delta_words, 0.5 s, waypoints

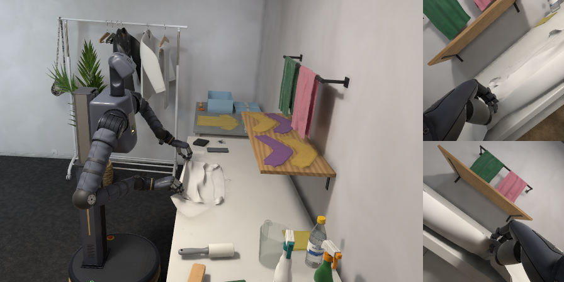R -107 884 1608, 73 68 8, 68 -73 7, 0, tips 17 51 119, 23 63 127, 2 54 124, -13 51 122, -28 53 109. L -99 877 2010, 35 94 -4, -93 35 9, 0, tips 16 -50 120, 21 -61 126, 4 -57 125, -12 -52 122, -27 -53 109. Base. Camera 1042, 2 35 94, 100 -6 0

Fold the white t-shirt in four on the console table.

R right 2 up 5 away 1 tipaway 0t505529480i497469486m502489495r500500500l500500500 L up 3t505471481i499529487m500513493r500500500l500499500 B500500500
